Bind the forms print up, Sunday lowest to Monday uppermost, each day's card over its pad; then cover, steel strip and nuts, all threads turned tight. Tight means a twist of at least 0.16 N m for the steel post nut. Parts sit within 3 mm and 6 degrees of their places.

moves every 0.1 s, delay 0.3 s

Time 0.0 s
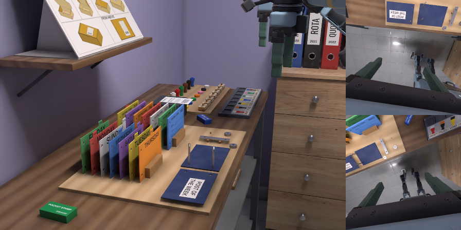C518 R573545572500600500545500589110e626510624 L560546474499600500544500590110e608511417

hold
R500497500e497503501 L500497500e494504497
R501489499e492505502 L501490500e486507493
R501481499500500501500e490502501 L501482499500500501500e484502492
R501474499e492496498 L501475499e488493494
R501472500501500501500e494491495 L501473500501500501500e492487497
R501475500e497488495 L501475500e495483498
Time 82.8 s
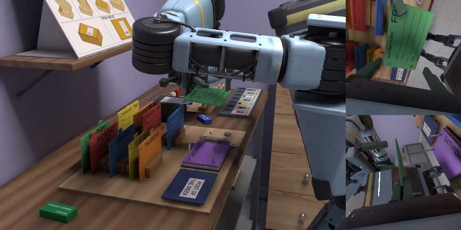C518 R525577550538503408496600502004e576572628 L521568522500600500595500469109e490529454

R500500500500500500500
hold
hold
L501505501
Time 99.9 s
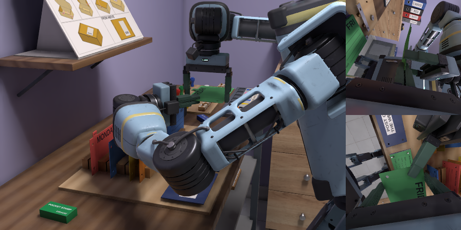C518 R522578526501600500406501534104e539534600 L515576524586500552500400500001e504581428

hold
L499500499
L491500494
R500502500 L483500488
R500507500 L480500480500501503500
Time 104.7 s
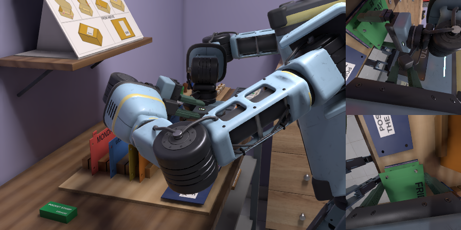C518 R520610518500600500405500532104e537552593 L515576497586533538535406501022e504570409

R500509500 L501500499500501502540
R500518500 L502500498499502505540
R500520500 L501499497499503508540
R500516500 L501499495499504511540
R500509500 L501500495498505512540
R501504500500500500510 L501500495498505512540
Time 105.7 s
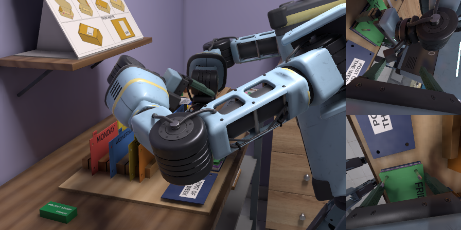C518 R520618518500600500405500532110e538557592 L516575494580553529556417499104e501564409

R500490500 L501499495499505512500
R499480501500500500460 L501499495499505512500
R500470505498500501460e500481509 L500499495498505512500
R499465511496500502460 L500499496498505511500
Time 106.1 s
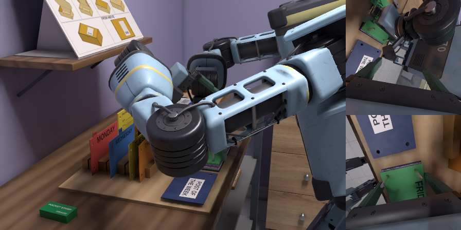C518 R520618518500600500405500532110e538556593 L516575492571567522569428496110e500561410

R498473525491500503460 L501498502498505511500
R497485539486500504460 L501498508499504512500
R496492547483500505460 L502497516499505512500
R496493548482500505471 L503497520498505511500e488489525
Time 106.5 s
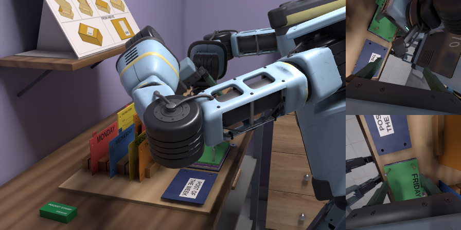C518 R520605521498600495405499532067e541549602 L516575490559579516581441492110e498557411

R496493547482500505500 L503496521498505512500e488486527
R496492547482500505500 L502496521499505512500e489482526
R496492548482500506500 L502497521499505511500e490478526
R496492549483500506500 L502496521498505511500e491480527
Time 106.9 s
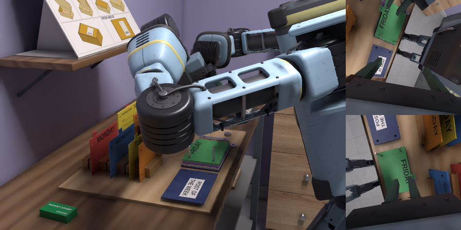C518 R519601542490595470405500532017e564552628 L518573497545589510589456487110e494552422

R496492549483500505500 L502495522499504512500e493483530
R495492548482500505500 L503496522499504512500e495479529
R492492546483500506500 L503496521499505512500e497474529
R488493544486499505500 L502495521499505511500e498475528
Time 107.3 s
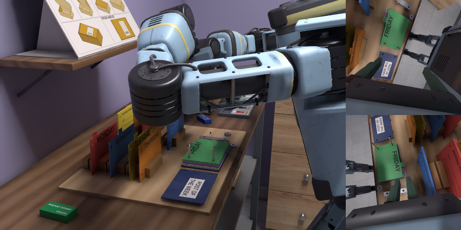C518 R518597563482582446405500532017e590553641 L519571506529596505594473480110e490544434

R476497535491499503500 L502496521498505511500e500475528
R462500526496500502500 L501496520498505511500e502472527
R453501521499500501500 L500496516499503509500e503478520
R452504519 L501499510500502505500
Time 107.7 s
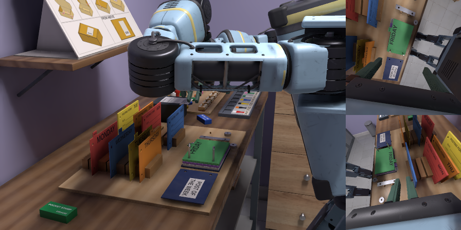C518 R514594584477566429405500532017e599555643 L520570516512599502596489474110e489533447

R453502517
R458505514
R470505506 L500500500500500500500
R483506499
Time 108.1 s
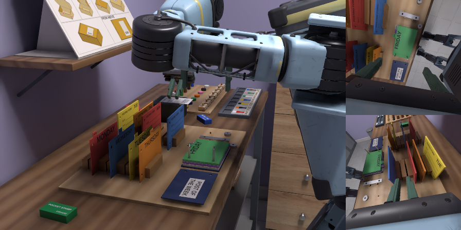C518 R492595595476564427405500531017e582558637 L521568522500600500595500469110e490527453

R493504497
R498502498
hold
hold
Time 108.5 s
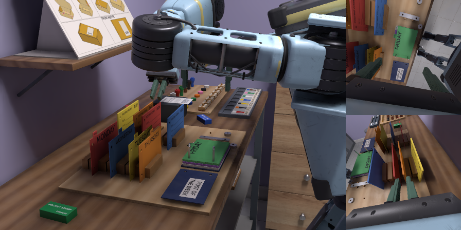C518 R483597596476564427405500531017e573559632 L521568522500600500595500469110e490527453

hold
hold
hold
R497505494e497499499
R495512487
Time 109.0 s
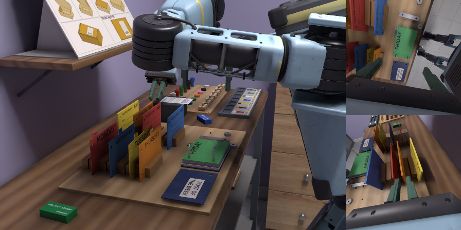C518 R483597596476565428405500532017e573559632 L521568522500600500595500469110e490527453

R494517482
R494517480501500499500
R496513485
R498508491
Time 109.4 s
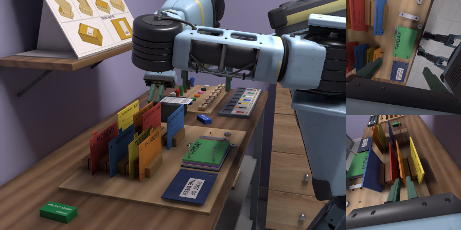C518 R481602591476565428405500531017e571560630 L521568522500600500595500469110e490527453

L500500500
hold
R500500500500500500483
R500500500
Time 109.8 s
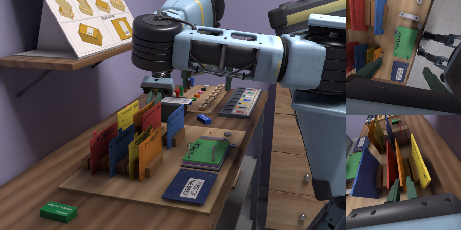C518 R480606587476565428405501532017e569562628 L521568522500600500595500469110e490527453

hold
hold
R500498501
R501486503
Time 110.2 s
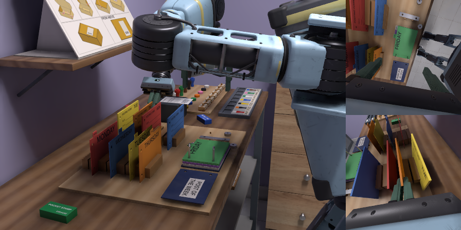C518 R480606587476565428405501532004e569562628 L521568522500600500595500469110e490527453

R502472505
R502467506
R502472506e503486506
R501484503e502490504
hold
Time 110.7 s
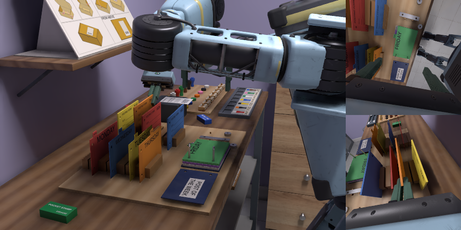C518 R480596589476566428405500532004e570558630 L521568522500600500595500469110e490527453

R500500500
hold
hold
hold
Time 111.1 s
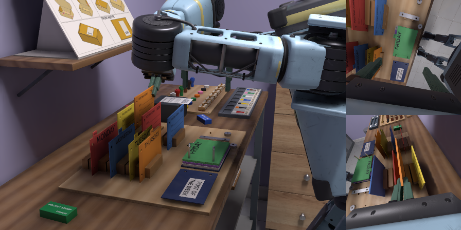C518 R480592590476565428405501532004e570556631 L521568522500600500595500469110e490527453

R502494508
R505487517
R509478527
R512472534
R512470538
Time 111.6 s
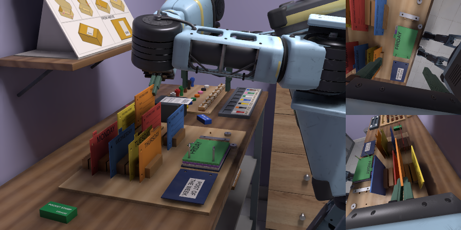C518 R482588594476565428405501532004e571555633 L521568522500600500595500469110e490527453

R513472534499500499500
R516481520498500494500e507488505
R520490507497500489500e506490504
R522497495495500486500
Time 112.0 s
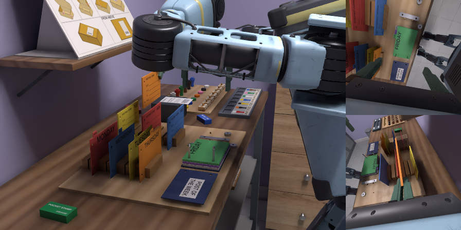C518 R487577608477565428405501532004e576549636 L521568522500600500595500469110e490527453

R524501488494500483500
R525503485494500482500
R525503485494499482500
R525503485494499482500
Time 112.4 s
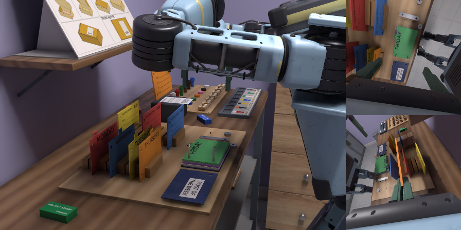C518 R497575607490563423408523531004e578547637 L521568522500600500595500469110e490527453

R524502485495500483500
R524502486495500483500e507501503
R524501486494500482500
R524501486494500482500
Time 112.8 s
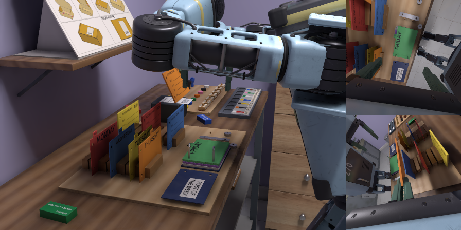C518 R508576600506557418417549528004e581549638 L521568522500600500595500469110e490527453

R524502485494499483500
R521501481494499483500
R517501477494500482500
R511501470494500482500
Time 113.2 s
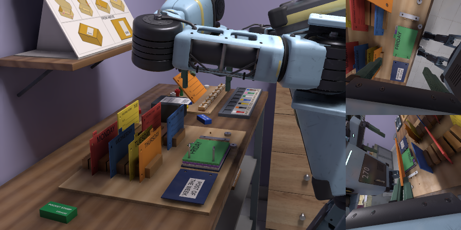C518 R518577594520546413434571522004e584551639 L521568522500600500595500469110e490527453

R505500463494500483500e490506495
R503500460494500483500
R503500460495500483500
R503500460495500483500e489518489
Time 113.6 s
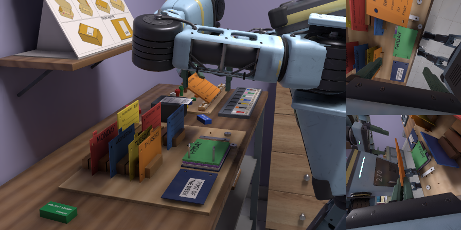C518 R523577578531529409458590514004e583554638 L521568522500600500595500469110e490527453

R503499460494500483500e490525487
R502500461494500483500e491530485
R502501463494500483500e493531484
R501499472496500487500e496525486
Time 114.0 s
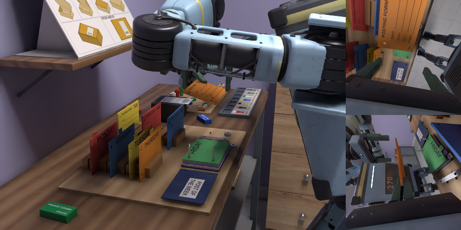C518 R524577563537514408480598507004e578562634 L521568522500600500595500469110e490527453

R501499482497500492500e499519489
R501500492e500510494
Re500504498
R499500500
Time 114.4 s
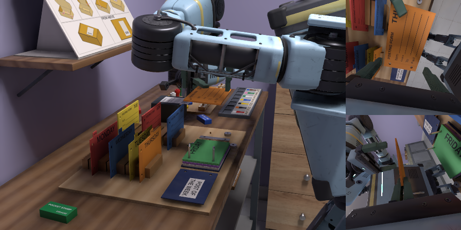C518 R524577550538500408499600500004e575573628 L521568522500600500595500469110e490527453

hold
hold
hold
L500505501
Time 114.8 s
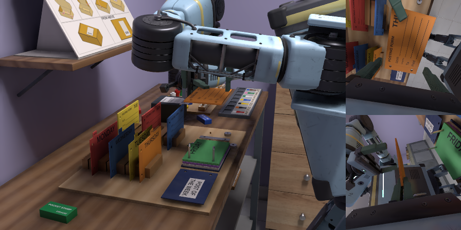C518 R524577549538500408500600500004e575574627 L521568522500600500595500469110e490527453

L500510502
L500514501500499500500
L500516501
L500515500
L500512500
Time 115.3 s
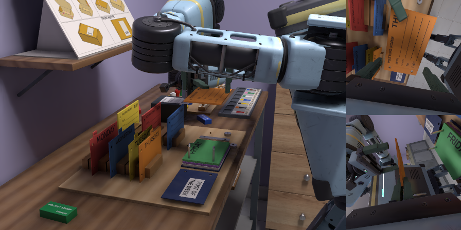C518 R524577549538500408500600500004e575574627 L521572523500600500595500470110e490529453

L500506500
hold
L500500500
L500500500500500500484
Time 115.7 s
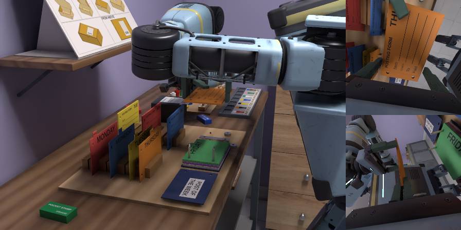C518 R524577549538500408500600500004e575574627 L521577523500600500595500470110e490532453

hold
hold
hold
R500500500500501500518
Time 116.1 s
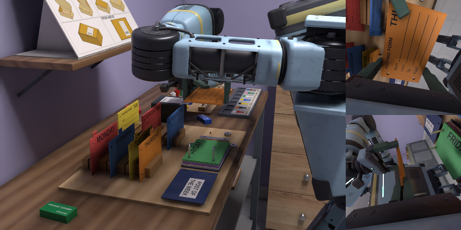C518 R524577549538500408500600500004e575574627 L520577523500600500596500470104e490532453

hold
hold
hold
R498500505
R494500513e500504497
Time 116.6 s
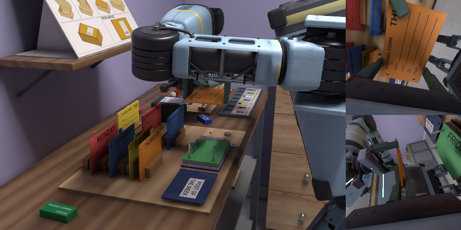C518 R524577549538500407500600500022e576574627 L521577523500600500595500470104e490532453

R492500522501499501500e499504497 L500503500
R494501529502498502500e499497501 L500510500
R504501528505497505500 L500523500
R519500521508495509500 L501537500
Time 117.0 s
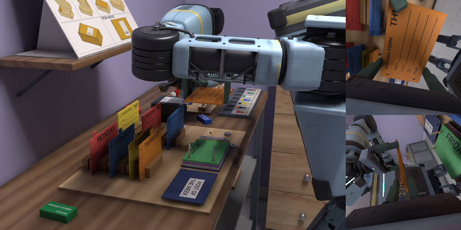C518 R523577553538500407500600500022e575575627 L521577523500600500595500470104e490532453

R530500515510493512500 L502546500501501500500e500524498
R534500513511493513500 L501545500e501523498
R530500511510494511500 L500536500e502519499
R522500508508495508500 L500523500
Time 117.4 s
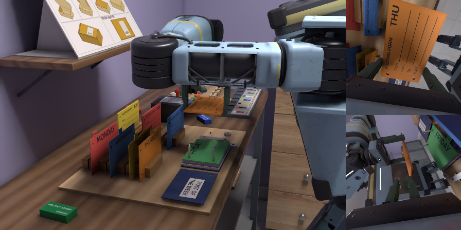C518 R528577564543513410490599509022e580570632 L521590523500600500595500470104e490541453

R513500505505497505500 L500512500
L500505500
R501500500500499500500
R500500500
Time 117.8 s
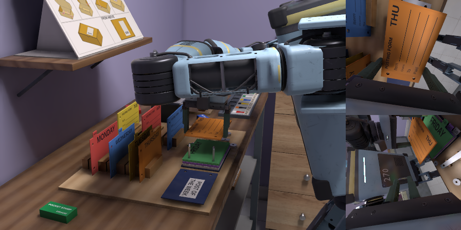C518 R539577568546531417474594521022e587565637 L521604523500600500595500469104e490547452

hold
hold
hold
L500500500
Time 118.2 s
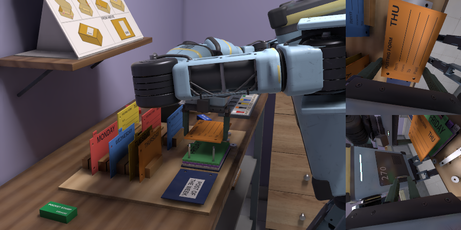C518 R540577568547532418473594521022e587565636 L521605523500600500595500469104e490547452

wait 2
L498500494
L496501488
L496504489500501499500
L498506494
L499507498
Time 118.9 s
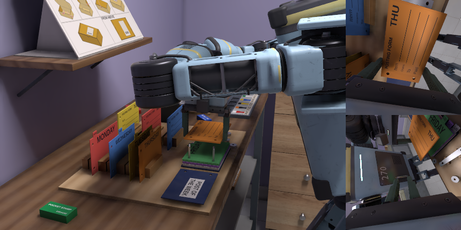C518 R540577568547532418473594521022e587565636 L520605520500600500595500469104e490547450

L500507500
L500505500
L500503500
hold
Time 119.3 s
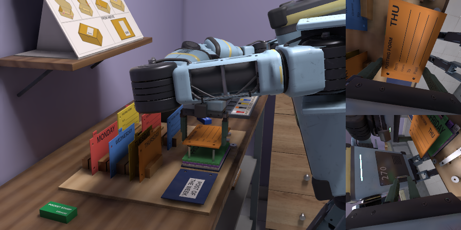C518 R540577568547532418473594521022e587565636 L519608519501600500595500469104e490549448

hold
hold
R500500499502499502540 L500509500
R500500498505497505540 L500518500
R502500498507495508540 L500519500
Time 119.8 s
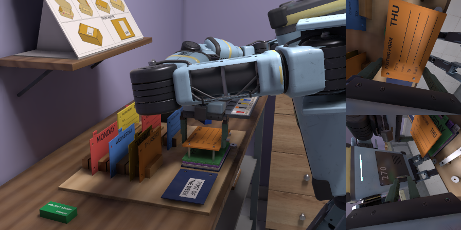C518 R540577568547532418473594521022e587565636 L519609519500600500595500469104e490549448

R503499497509494510540 L500515500500500500510
R503499497511494512540 L500509500
R503499497511494512540
R503499497510494512528
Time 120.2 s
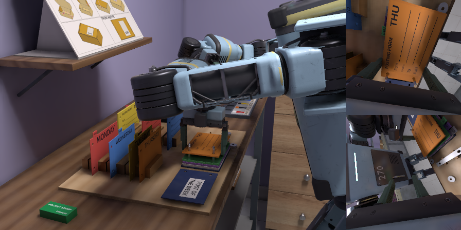C518 R540577568548543424464589527061e585563636 L519616518500600500595499469104e491554448

R502499498510494512500 L500498500
R502498498511493511500 L500490500
R502498497511493511500 L500481499500500500460
R500498493510494512500e489488498 L497471497502500500460
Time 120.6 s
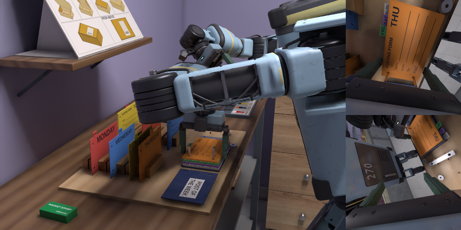C518 R542577566545563437445575537110e582559637 L519617518501600500595499469110e491554448

R497498488510494512500 L494467493504500499460
R491496478511494511500 L486474486509500497460
R486496470511494511500 L479485479514500495460e505496442
R484495465510493512500 L475492474516500494460
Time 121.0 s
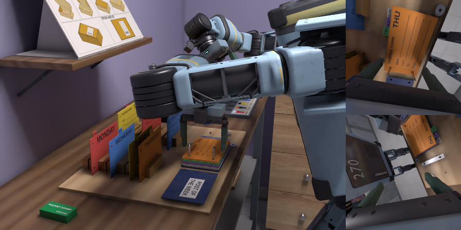C518 R542576564538580453430558542110e576555635 L518607518501600502595500469089e490548444

R484494464510493512500e461479473 L474493473517500495462
R484494465510494512500e463470471 L475493474518500495500
R484495466510494512500e465473467 L475493474518500494500
R483495466510494511500e468474463 L475493474517500494500
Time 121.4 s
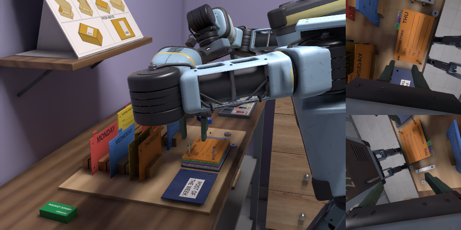C518 R535574551527592471417537542110e559548625 L509600508508597523595500469031e494548416

R483494466510494511500e472466462 L474492473517500494500
R484494468510494511500e477468463 L474492473517500494500
R487495472508495510500e481479465 L474493473517500495500
R491496481505497507500 L472492475517500496500
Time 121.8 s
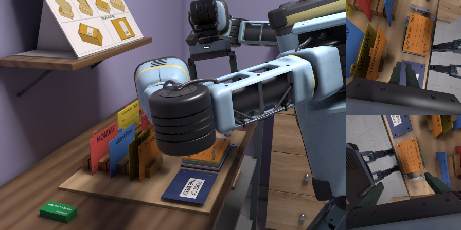C518 R528571536512599488409516538110e545535610 L498597497516587547595500468015e507549393

R496499492502498503500 L471495477515500495500
R498499499 L469498485510500497500
R499500501500500500500 L469504494505501499500
L479507501502501499500
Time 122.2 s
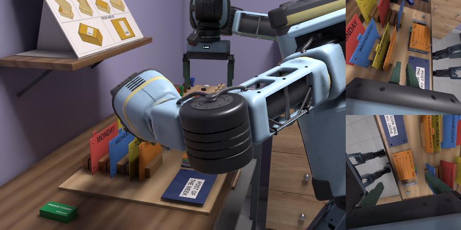C518 R522569525500600500405500532110e539529599 L483593483523568570595500469015e516550384

R500500500 L491508505
hold
hold
hold
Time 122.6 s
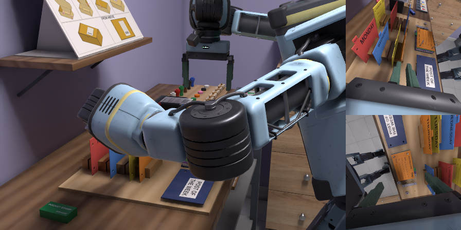C518 R522569525500600500405500532110e539529599 L474595482525564573595500468015e513553387

L500500501
hold
hold
L500500500
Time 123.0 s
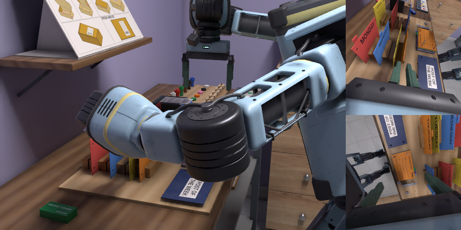C518 R522569525500600500405500532110e539529599 L474596483525564572595500468015e513553388

hold
L500501501
L502505506
L505510513500499500500
L506515519
L506517520499499501500e493505510
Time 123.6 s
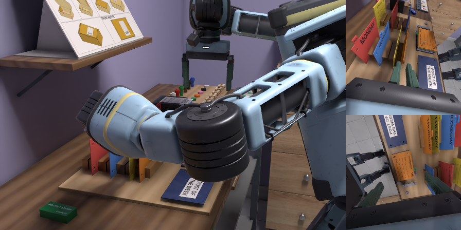C518 R522569525500600500405500532110e539529599 L475597484525564572595500468015e512554388

L505513515
L502507509
hold
L500501500
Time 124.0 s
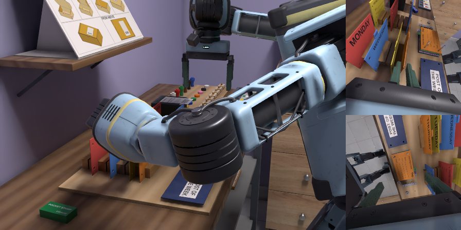C518 R522569525500600500405500532110e539528599 L477603492523565572595500469015e510556392

L500500500500500500485
hold
hold
hold
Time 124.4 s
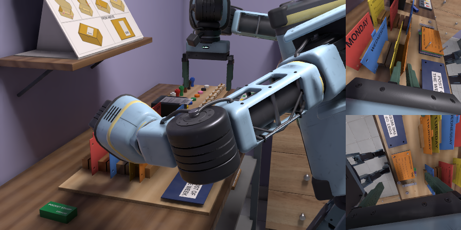C518 R522569525500600500405500532110e539529599 L477604493523565572595500469014e510557392

L501497500
L500485500
L500473500
L501469499
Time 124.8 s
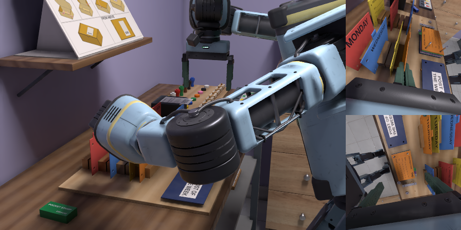C518 R522569525500600500405500532110e539529599 L477603493523565572595500469001e510557392

L501472500
L500484500
L500495500
hold
